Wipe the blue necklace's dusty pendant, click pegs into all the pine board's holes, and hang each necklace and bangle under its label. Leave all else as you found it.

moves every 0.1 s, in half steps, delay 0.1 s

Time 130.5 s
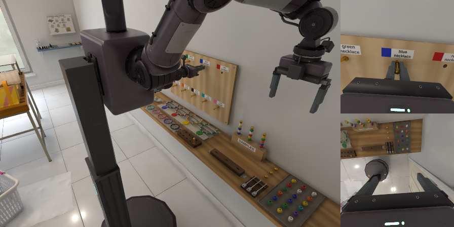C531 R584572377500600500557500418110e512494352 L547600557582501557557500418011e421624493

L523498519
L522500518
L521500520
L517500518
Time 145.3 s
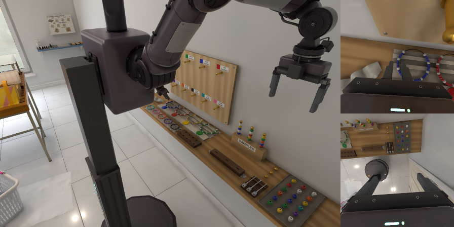C531 R584572377500600500557500418110e512494352 L487687620540586530560500420021e429612526

hold
hold
hold
L499498497
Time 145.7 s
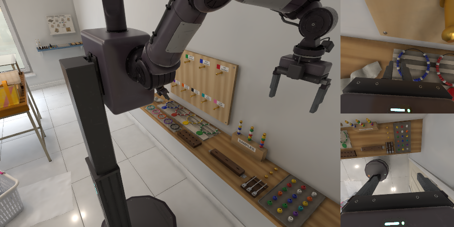C531 R584572377500600500557500418110e512494352 L487688619540586530560500420021e429612526

hold
hold
hold
L508516503500506500500
L516532505500510500500
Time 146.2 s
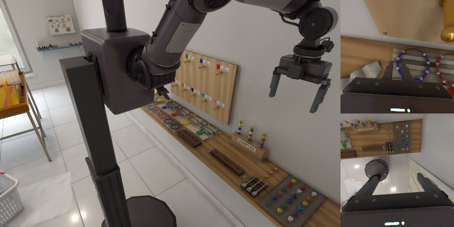C531 R584572377500600500557500418110e512494352 L487688619540586530560500420021e429612526

L514536508
L509534508500502500500
L503518502
L498502499
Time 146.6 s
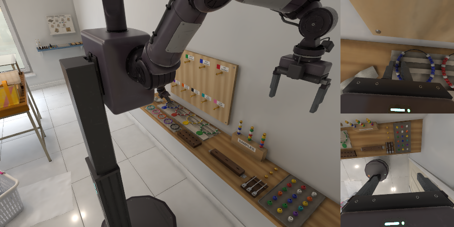C531 R584572378500600500557500418110e512494352 L490696621542586528556500417021e435604535

L496498495
L496496495500500500479
hold
hold
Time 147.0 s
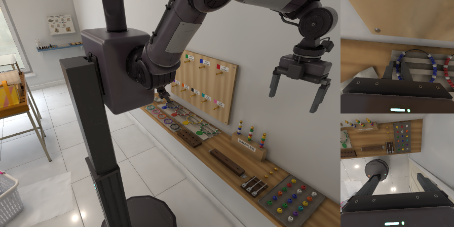C531 R584572377500600500557500418110e512494352 L490696621542586528556500417021e435603536

hold
hold
hold
hold
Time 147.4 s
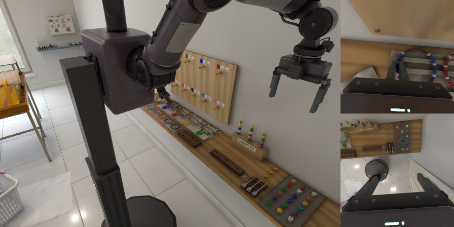C531 R584572377500600500557500418110e512494352 L490696621542586528556500417010e435603536

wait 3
L498496496
L499496494
hold
hold
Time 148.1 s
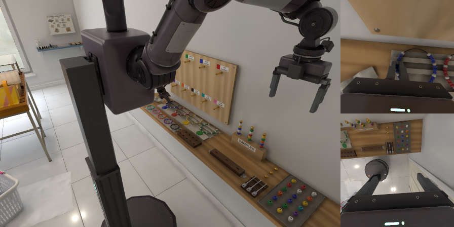C531 R584572377500600500557500418110e512494352 L490696621542586528556500417010e435603535

hold
L486476492
L476454483501500498500
L456454468506498501500
L440466456509494508500e430554426
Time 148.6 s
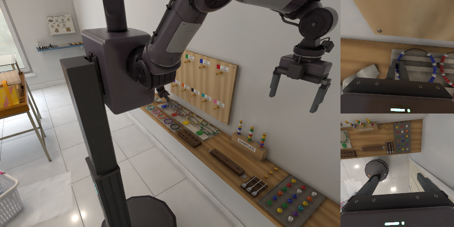C531 R585572378500600500557500418110e512494352 L488692619542586529556500417010e430610529

L434472447512492512500e425544423
L457458440519494507500e430536412
L487436433529494499500
L516418428534496491500
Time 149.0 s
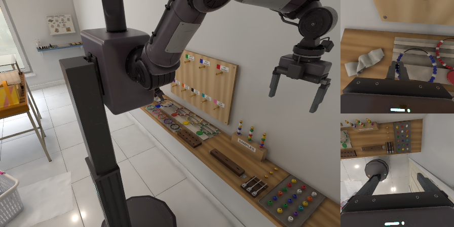C531 R584571377500600500557500418110e512494352 L476684608535585539560512421010e414620511

L541408429539500482500
L557404434542504474500
L562402435542508467500
L563398436540510461500
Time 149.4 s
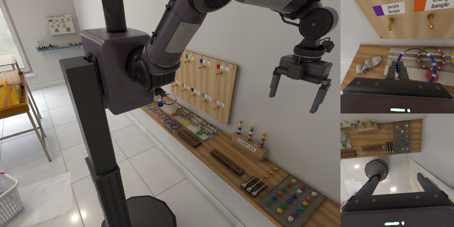C531 R584572377500600500557500418110e512494352 L484664593544566561563526427010e400622492

L566396435538512453500
L567394433537516448500
L566392431535520444500
L565390430530520441500
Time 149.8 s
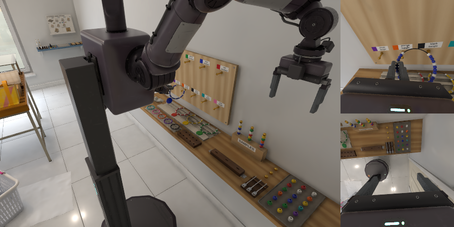C531 R584572377500600500557500418110e513494352 L498642578566528570565525428010e395621479

L565388430526522436500
L566392435522522434500
L569398442517522435500
L564418462513516449500
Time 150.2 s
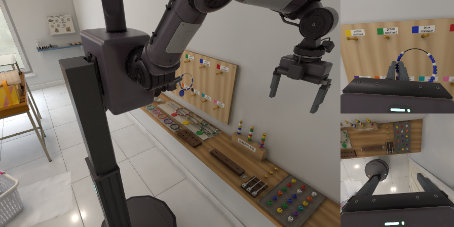C531 R584572377500600500557500418110e513494352 L513618563578481559562510422010e399621475

L555452491508508472500
L536480506
L512492507501500498500
L496498502
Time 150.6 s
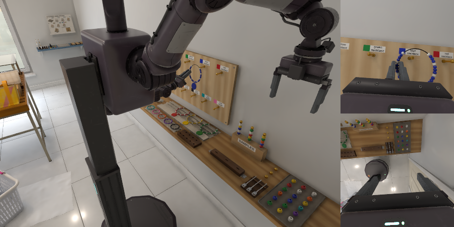C531 R585572377500600500557500418110e512494352 L526606559575458551557500418010e410624479

hold
hold
hold
hold
